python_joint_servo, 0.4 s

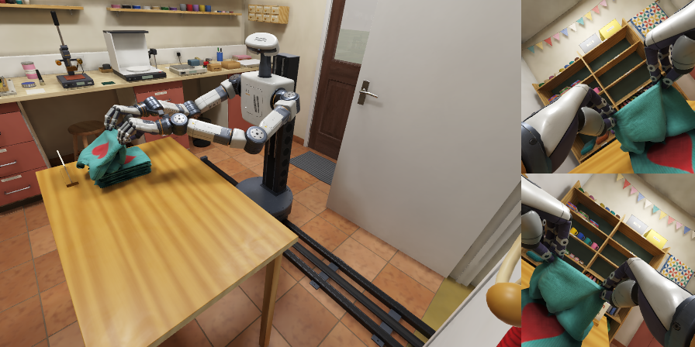R joints 65 11 -40 65 5 -31 35, 849 -63 174, 77 18 -61, 60 14 79, 1, tips 17 38 125, 23 53 127, 6 54 127, -12 47 122, -28 49 109. L joints 74 19 -61 65 3 -30 59, 849 71 173, 77 -18 -61, -60 14 -79, 0, tips 16 -37 125, 22 -52 126, 2 -50 126, -13 -47 121, -28 -49 109. Torso joints 519. Base. Camera 1049 1070 625, -57 -61 -55, -75 66 5
right.servo_j([1.138, 0.185, -0.693, 1.129, 0.091, -0.543, 0.616])
right.gripper.move(0.001)
right.move_thumb(0.017, 0.038, 0.125)
right.move_index(0.023, 0.053, 0.127)
right.move_middle(0.006, 0.054, 0.127)
right.move_ring(-0.012, 0.047, 0.122)
right.move_little(-0.028, 0.049, 0.109)
left.servo_j([1.290, 0.329, -1.059, 1.141, 0.050, -0.529, 1.037])
left.gripper.move(0.000)
left.move_thumb(0.016, -0.037, 0.125)
left.move_index(0.022, -0.052, 0.126)
left.move_middle(0.002, -0.050, 0.126)
left.move_ring(-0.013, -0.047, 0.121)
left.move_little(-0.028, -0.049, 0.109)
torso.move(0.519)
base.move(0.000, 0.000, 0.000)

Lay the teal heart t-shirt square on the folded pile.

right.servo_j([1.078, 0.218, -0.689, 1.248, 0.088, -0.620, 0.624])
right.gripper.move(0.000)
right.move_thumb(0.022, 0.082, 0.099)
right.move_index(0.018, 0.026, 0.113)
right.move_middle(0.005, 0.038, 0.118)
right.move_ring(-0.012, 0.048, 0.122)
left.servo_j([1.263, 0.380, -1.088, 1.258, 0.056, -0.604, 1.063])
left.move_thumb(0.021, -0.079, 0.101)
left.move_index(0.018, -0.026, 0.113)
left.move_middle(0.005, -0.038, 0.119)
left.move_little(-0.027, -0.049, 0.109)
